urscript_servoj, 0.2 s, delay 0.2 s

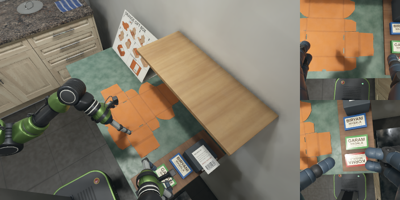R joints 8 1 123 52 -101 92, 518 -171 262, 43 14 -89, 6 -99 -13, 45, tips 0 -32 129, 12 30 130, -12 30 130. L joints -8 -7 132 36 -88 97, 490 110 261, 53 0 -85, 0 -100 0, 126, tips 0 75 145, 12 -74 147, -12 -74 147. Torso joints 812. Base. Camera 436 -233 925, 27 46 -85, 87 -49 1
servoj([0.1472, 0.0188, 2.1541, 0.9158, -1.7675, 1.6053]) # right
rq_move(163) # right
set_thumb([0.000, -0.032, 0.129]) # right
set_index([0.012, 0.030, 0.130]) # right
set_middle([-0.012, 0.030, 0.130]) # right
servoj([-0.1360, -0.1288, 2.3033, 0.6220, -1.5372, 1.6901]) # left
rq_move(0) # left
set_thumb([0.000, 0.075, 0.145]) # left
set_index([0.012, -0.074, 0.147]) # left
set_middle([-0.012, -0.074, 0.147]) # left
set_torso([0.812])
set_base([0.000, 0.000, 0.0000])

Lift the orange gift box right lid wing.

servoj([0.1261, 0.0191, 2.1559, 0.8993, -1.7554, 1.6114]) # right
rq_move(162) # right
set_index([0.012, 0.031, 0.131]) # right
set_middle([-0.012, 0.031, 0.131]) # right
servoj([-0.1119, -0.1285, 2.2981, 0.6407, -1.5435, 1.6742]) # left
set_base([0.014, 0.049, 0.0174])
